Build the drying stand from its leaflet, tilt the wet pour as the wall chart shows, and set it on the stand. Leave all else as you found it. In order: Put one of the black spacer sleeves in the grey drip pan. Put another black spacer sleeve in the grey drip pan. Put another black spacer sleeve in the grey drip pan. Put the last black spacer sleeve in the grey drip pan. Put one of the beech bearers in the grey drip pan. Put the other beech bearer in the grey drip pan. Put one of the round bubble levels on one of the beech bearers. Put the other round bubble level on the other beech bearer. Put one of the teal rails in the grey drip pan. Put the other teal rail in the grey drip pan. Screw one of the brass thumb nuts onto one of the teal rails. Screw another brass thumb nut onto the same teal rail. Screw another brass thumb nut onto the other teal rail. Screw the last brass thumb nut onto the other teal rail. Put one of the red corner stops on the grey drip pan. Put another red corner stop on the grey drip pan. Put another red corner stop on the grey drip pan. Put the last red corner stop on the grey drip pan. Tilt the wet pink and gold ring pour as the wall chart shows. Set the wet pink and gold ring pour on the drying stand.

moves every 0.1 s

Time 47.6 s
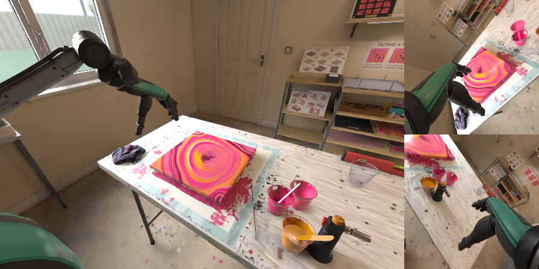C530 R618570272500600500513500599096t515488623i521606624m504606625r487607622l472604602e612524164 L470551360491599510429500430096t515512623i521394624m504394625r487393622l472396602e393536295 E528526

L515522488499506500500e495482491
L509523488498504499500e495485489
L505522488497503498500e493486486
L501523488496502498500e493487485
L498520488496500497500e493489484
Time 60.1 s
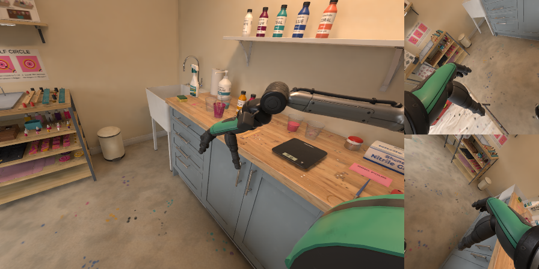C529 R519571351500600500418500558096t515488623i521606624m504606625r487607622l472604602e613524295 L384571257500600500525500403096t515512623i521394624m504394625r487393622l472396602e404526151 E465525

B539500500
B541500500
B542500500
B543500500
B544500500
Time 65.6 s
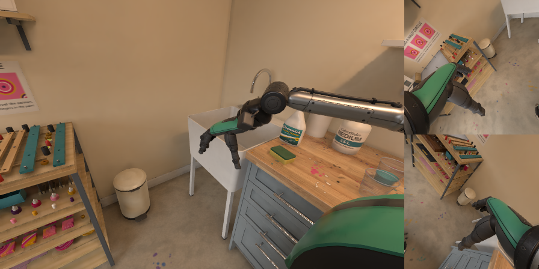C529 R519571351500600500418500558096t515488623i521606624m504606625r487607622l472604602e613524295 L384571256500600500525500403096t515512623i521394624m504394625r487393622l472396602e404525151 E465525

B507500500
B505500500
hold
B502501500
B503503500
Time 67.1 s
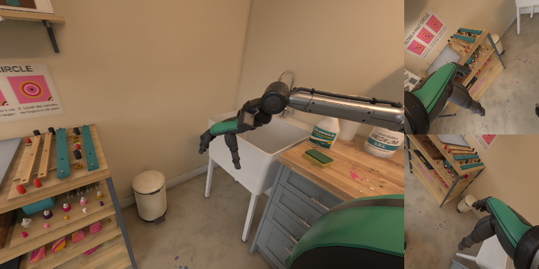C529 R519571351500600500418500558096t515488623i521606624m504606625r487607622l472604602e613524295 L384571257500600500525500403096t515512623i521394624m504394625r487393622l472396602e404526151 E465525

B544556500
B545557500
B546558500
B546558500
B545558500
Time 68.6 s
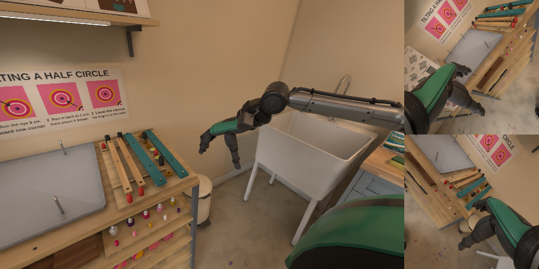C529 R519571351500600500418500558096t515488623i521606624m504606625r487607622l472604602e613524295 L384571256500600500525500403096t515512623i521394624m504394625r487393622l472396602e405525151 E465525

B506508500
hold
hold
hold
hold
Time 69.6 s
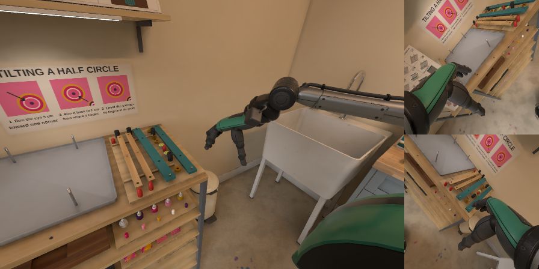C532 R527570350500600500422500563096t515488623i521606624m504606625r487607622l472604602e617523289 L386570264500600500519500402096t515512623i521394624m504394625r487393622l472396602e399525157 E469527

E576550
E559539
hold
hold
hold
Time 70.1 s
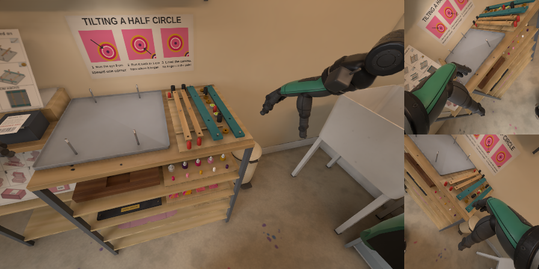C542 R558566341500600500442500581096t515488623i521606624m504606625r487607622l472604602e628520258 L399566297500600500492500400096t515512623i521394624m504394625r487393622l472396602e383521190 E484538

hold
hold
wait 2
B502500504
B507499513
B513499524
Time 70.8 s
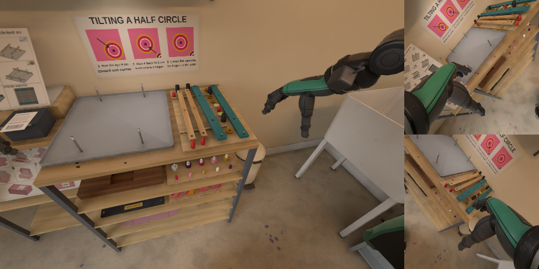C543 R559566341500600500443500582096t515488623i521606624m504606625r487607622l472604602e629520256 L400566298500600500491500400096t515512623i521394624m504394625r487393622l472396602e383521193 E485538

B520498536
B526498547
B531498557
B535498565
B539498572
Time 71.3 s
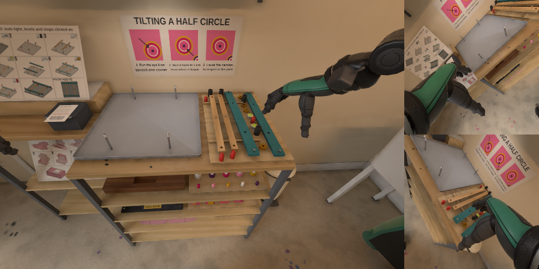C543 R559566341500600500443500582096t515488623i521606624m504606625r487607622l472604602e629520252 L400566298500600500491500400096t515512623i521394624m504394625r487393622l472396602e382521193 E485538

B541498576
B543499579
B544498581
B544498580
B542498577
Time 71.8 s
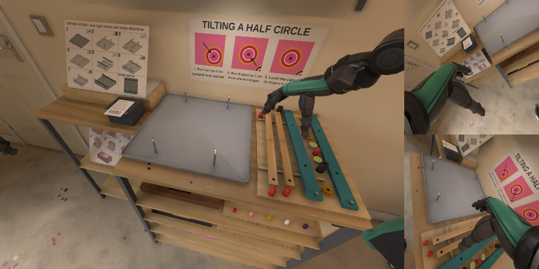C543 R559566341500600500443500582096t515488623i521606624m504606625r487607622l472604602e629520251 L400566298500600500491500400096t515512623i521394624m504394625r487393622l472396602e382521192 E485538

B539499573
B536498567
B531498558
B526498548
B521498538
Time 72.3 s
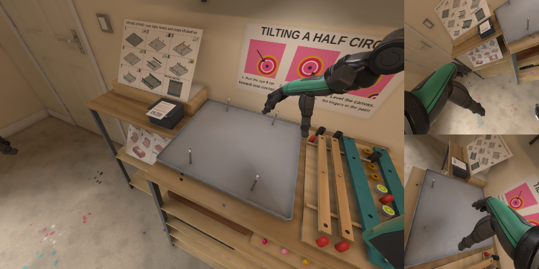C543 R559566341500600500443500582096t515488623i521606624m504606625r487607622l472604602e629520254 L400566298500600500491500400096t515512623i521394624m504394625r487393622l472396602e383521191 E485538

B515498527
B508499515
hold
hold
hold
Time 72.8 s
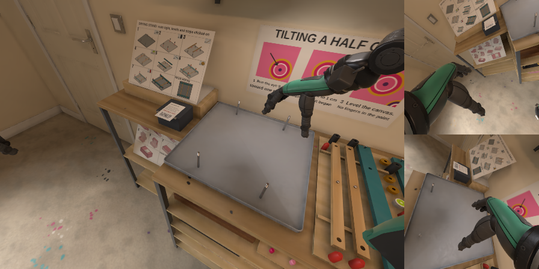C543 R559566341500600500443500582096t515488623i521606624m504606625r487607622l472604602e628520257 L400566298500600500491500400096t515512623i521394624m504394625r487393622l472396602e383521192 E485538

hold
hold
hold
hold
hold
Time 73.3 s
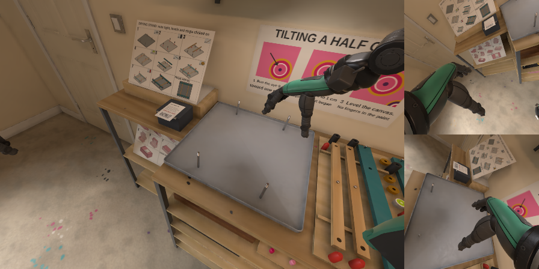C543 R559566341500600500443500582096t515488623i521606624m504606625r487607622l472604602e628520257 L400566298500600500491500400096t515512623i521394624m504394625r487393622l472396602e383521191 E485538

hold
Ri501500500r500492501l500498501
Ri502500500m501500500r500462496l502480507
Ri502500500m502500500r502438471l505449498
Rm502500500r502448450l507439471
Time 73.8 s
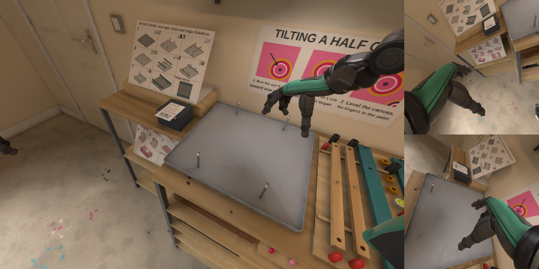C543 R559566341500600500443500582096t515488623i523606624m505606625r488551604l475564606e628520257 L400566298500600500491500400096t515512623i521394624m504394625r487393622l472396602e383521191 E485538

Rr503476452l505461452
Rl502488463
Rl500501484
hold
R507502503t500505501i500491501m500494500l500500498
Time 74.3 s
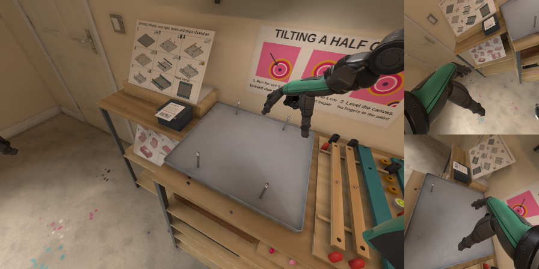C543 R559566341500600500443500582096t515488623i523605624m506606625r490540566l478539561e628520257 L400566298500600500491500400096t515512623i521394624m504394625r487393622l472396602e383521191 E485538

R518505507t500511501i500486501m500489500
R531508512t500511501i501487500m500488500
R542512517500501500500t500513500i501489500m500488500
R549514520t500512500i500488500m500488500
R551514521500502500500t500512500i500487500m500488500
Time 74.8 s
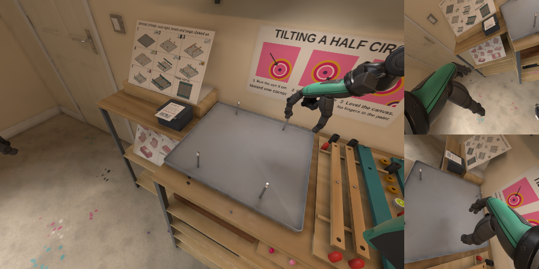C543 R579572349500600500443500582062t515507624i524582625m506586625r490540566l478539560e628518254 L400566298500600500491500400096t515512623i521394624m504394625r487393622l472396602e383521191 E485538

R551514521t500512500i500488500m500488500
R550514521500502500500t500511500i500495500m500489500
R550514520t500504500i500497500m500495500
R550514520501502499500t500502500m500496500
R551514521t500499500m500499500
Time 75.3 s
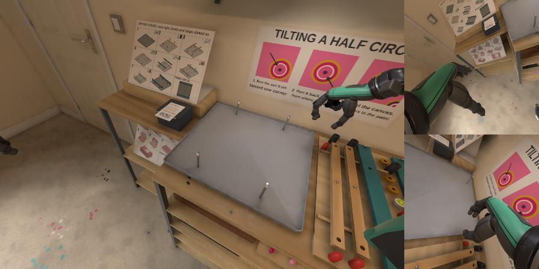C543 R605580360500600500446500584041t515518624i524574625m506574625r490540566l478539560e629522257 L400566298500600500491500400096t515512623i521394624m504394625r487393622l472396602e383521191 E485538

R551514521500502499500t500508499i499496499m500495499r500501498l501501499
R550514521t500502500i500499500m500499500r500501500l501500500
R550514521501502499500t500505500i500498500m500498500r500500499
R547517520501502499500t500499500i500502500m500502500r500500501
R543521518t500499500
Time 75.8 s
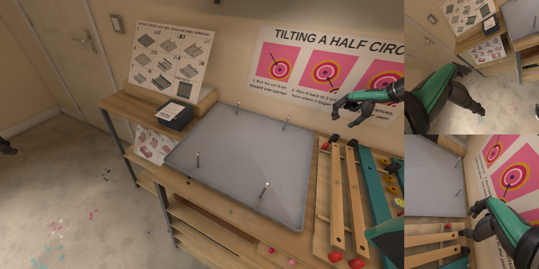C543 R631588370500600500448500586036t515522624i523572625m506572625r490540566l479539560e627532269 L400566298500600500491500400096t515512623i521394624m504394625r487393622l472396602e383521191 E485538

R532526513500501499500
R517530507
R506528503500501499500
R502522501
R500514500
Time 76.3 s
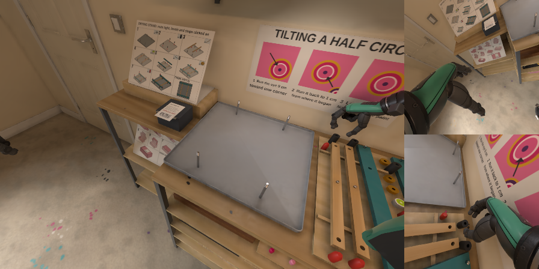C543 R638602373500600500449500586038t515521624i523573625m506573625r490540566l479539560e623540277 L400566298500600500491500400096t515512623i521394624m504394625r487393622l472396602e383521191 E485538

R500506500
hold
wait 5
R499500500
hold
hold
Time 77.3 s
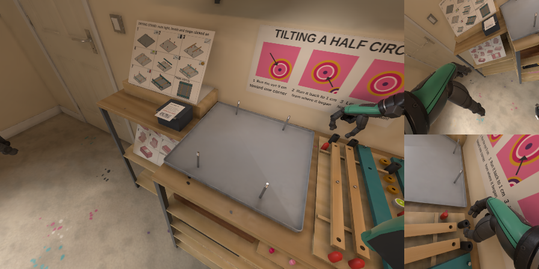C543 R638602373501600500449500586038t515521624i523573625m506573625r490540566l479539560e623541277 L400566298500600500491500400096t515512623i521394624m504394625r487393622l472396602e383521191 E485538

R500499500
hold
R500501500
R501508500
R501516500
R501517500
R500513500
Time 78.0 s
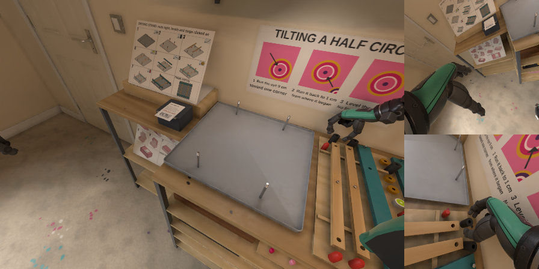C543 R638608373501600500449500586038t515521624i523573625m506573625r490540566l479539560e622542278 L400566298500600500491500400096t515512623i521394624m504394625r487393622l472396602e383521191 E485538

R500507500
hold
hold
Rt500502500i500499500m500498500
Rt500508500i500493500m500492500
Rt500512500i500489500m500489500
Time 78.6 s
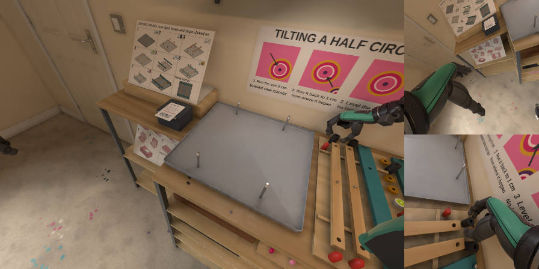C543 R638609373501600500449500586033t515524624i523571625m506571625r490540566l479539560e622543279 L400566298500600500491500400096t515512623i521394624m504394625r487393622l472396602e383521191 E485538

Ri500489500m500490500
Rt500502500i500499500m500499500r500500499
Rt500506497i500500499m500497498r500500498l500501498
Rt501513495i499497498m500494497r500500497l500500497
Rt501514495i499495498m500493497r500500497
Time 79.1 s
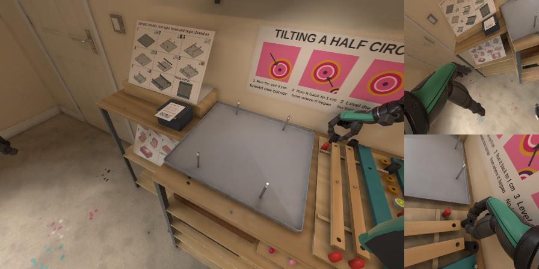C543 R638609373501600500449500586017t516532623i523564624m506564625r490540564l479539558e622543279 L400566298500600500491500400096t515512623i521394624m504394625r487393622l472396602e383521191 E485538

Ri499495499m500492497r500500497l501500497
Rt500507499i500497500m500494498r500500497
Rr500500497l501501498
Rr499500497l500500498
Rt500509498i499496499m500493498l500500498
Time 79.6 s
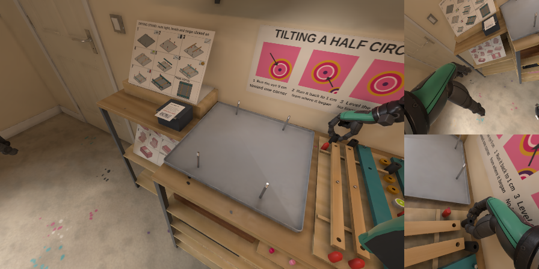C543 R638609373501600500449500586017t516532624i524563625m506564625r490540560l479540554e622543279 L400566298500600500491500400096t515512623i521394624m504394625r487393622l472396602e383521191 E485538

R500498500r500501497l500500498
R500487500
R500474500
R499461500500502500500t500510497i500497499r499501499l500501499
R496454501500504500500
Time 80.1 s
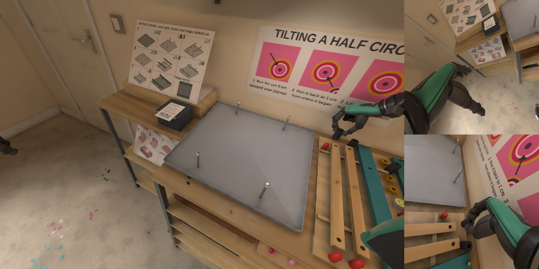C543 R638600373501600500450500587016t516532624i523562625m506564625r490541557l479540552e623540277 L400566298500600500491500400096t515512623i521394624m504394625r487393622l472396602e383521191 E485538

R486457506500506500500
R473465514500507501500r500501499l500501499
R462480520500508501500
R456492524500508500500r500501499
R453499525500507500500
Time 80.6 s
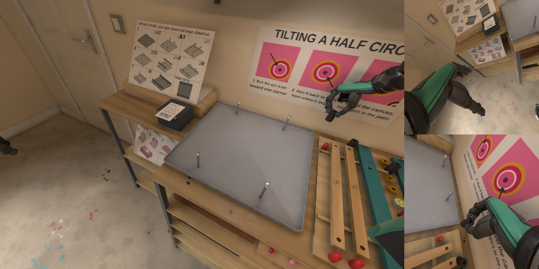C543 R623585381500600500462500592016t516532624i524562625m507564625r490542556l478541551e624538277 L400566298500600500491500400096t515512623i521394624m504394625r487393622l472396602e383521191 E485538

R453500524500507500500
R454500524501508500500e489508519
R453499524501508500500e487506521
R453499524500508500500
R453500524500508500500
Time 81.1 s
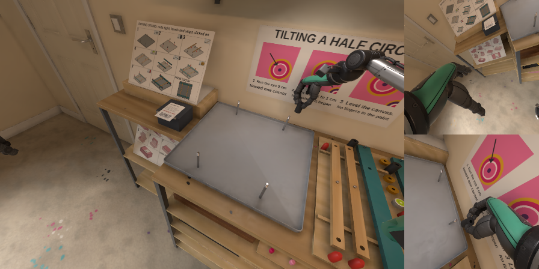C543 R599585394500600500475500597016t516532624i524562625m507564625r490543556l478542551e617542288 L400566298500600500491500400096t515512623i521394624m504394625r487393622l472396602e383521191 E485538

R453500525501507500500
R454501525501507500500
R454500524500508500500t500511497m499493497
R453500524500508500500t500512496i499496499m499492497
R453500524500508500500t500514496i499495499m500491497
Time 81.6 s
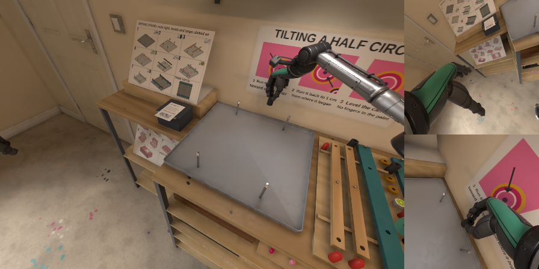C543 R577585405500600500487500599016t516532624i524562625m506564625r490543556l478542551e602546302 L400566298500600500491500400096t515512623i521394624m504394625r487393622l472396602e383521191 E485538

R454500524501507500500t500515495i499494498
R457500523501507500500m500490496
R461501520501506500500
R467503516
R474505513500501499500
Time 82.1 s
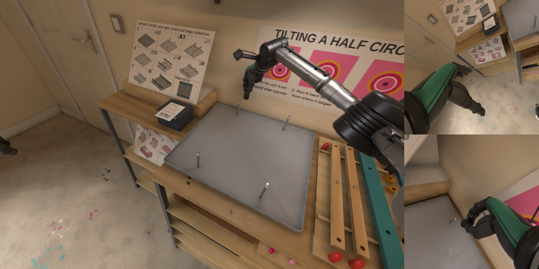C543 R552586418500600500499500600015t515533624i523562624m506564625r490543556l478542551e582546313 L400566298500600500491500400096t515512623i521394624m504394625r487393622l472396602e383521191 E485538

R485509508t500512497i499496499m499491497
R494512504t500509497i500497499m500493497
R500509501t500510497
Rm500493497
hold
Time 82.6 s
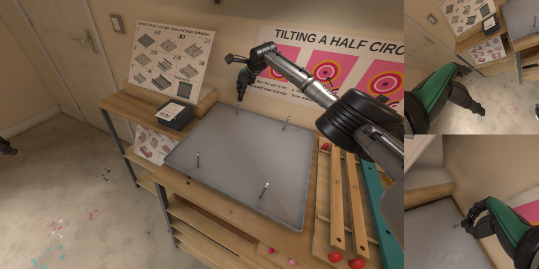C543 R548590420501600500500500600016t515532624i524562624m506563625r490543556l478542551e576546315 L400566298500600500491500400096t515512623i521394624m504394625r487393622l472396602e383521191 E485538

hold
hold
R500501501
R499504502
R499504502
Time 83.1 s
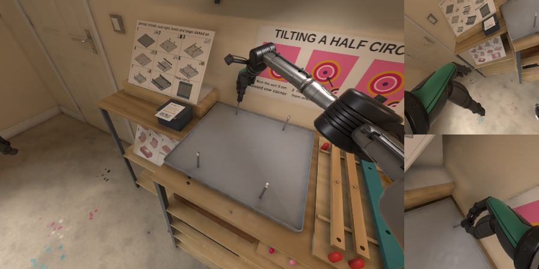C543 R548591421500600500500500600016t515532624i524562624m506563625r490543556l478542551e575546315 L400566298500600500491500400096t515512623i521394624m504394625r487393622l472396602e383521191 E485538

R500503501
R500501501
R499501500
hold
R500501499
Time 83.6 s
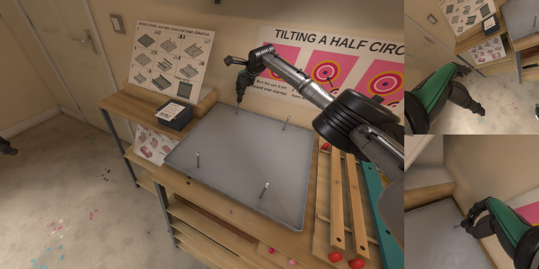C543 R548591421501600500500500600016t515532624i524562624m506563625r490543556l478542551e575546316 L400566298500600500491500400096t515512623i521394624m504394625r487393622l472396602e383521191 E485538

R500501499
R501501499
R502501499
R502501500
R501501501
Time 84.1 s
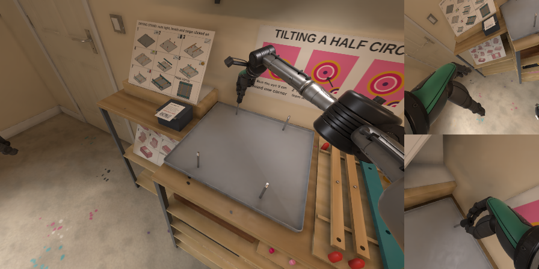C543 R548592421501600500500500600016t515532624i524562624m506563625r490543556l478542551e576547315 L400566298500600500491500400096t515512623i521394624m504394625r487393622l472396602e383521191 E485538

R499501501
hold
hold
R500500500
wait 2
R500501500
